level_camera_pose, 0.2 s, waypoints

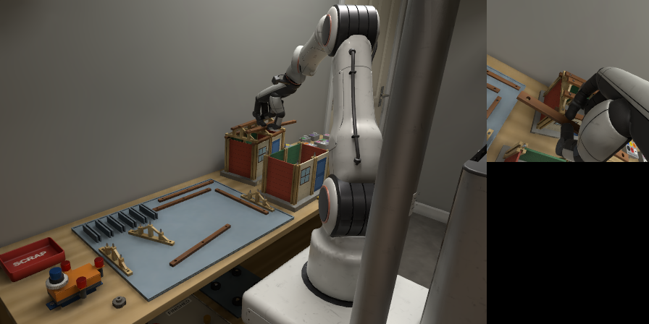R 103 372 1296, 0 100 0, -63 0 78, 0, tips 25 52 154, 27 82 156, 9 64 89, -15 61 79, -31 59 72. Base. Camera 616, 1 36 93, 100 -4 0
R526593574500600500437500578000t500500500i500500500m500500500r500500500l500500500 B500500500

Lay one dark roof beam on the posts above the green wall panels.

R533594575500600499427500569000t501513494i502487493l501500500
